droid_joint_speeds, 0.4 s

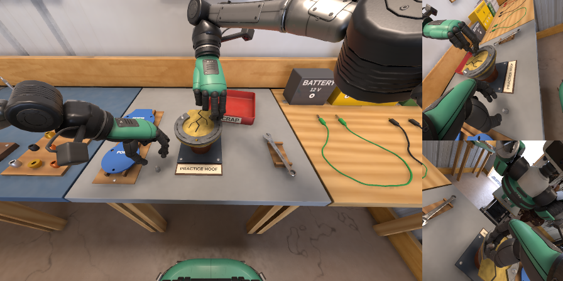R joints 125 -1 -119 48 149 -115 -142, 506 -12 133, -1 2 -100, -99 -14 0, 5, tips 16 36 124, 23 58 124, 6 52 124, -10 43 56, -22 42 51. L joints 117 80 -102 136 91 -53 4, 412 157 61, 0 0 -100, -61 79 0, 34, tips 15 -22 124, 24 -71 125, 7 -71 125, -10 -40 66, -22 -39 60. Torso joints 170. Base. Head 0 34. Camera 184 0 371, 68 0 -73, 0 -100 0

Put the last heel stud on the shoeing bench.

[0.12, -0.11, -0.26, -0.02, 0.15, 0.00, -0.27, 1.00, 0.000, 0.000, 0.000, 0.000, 0.000, 0.000, 0.000, 0.000, 0.000, 0.000, 0.000, 0.000, 0.000, 0.000, 0.000, -0.02, 0.00, 0.03, 0.00, 0.00, -0.01, 0.00, 0.65, 0.000, 0.000, 0.000, 0.000, 0.000, 0.000, 0.000, 0.000, 0.000, 0.000, 0.000, 0.000, 0.000, 0.000, 0.000, -0.002, 0.000, 0.000, 0.000, 0.00, 0.00]
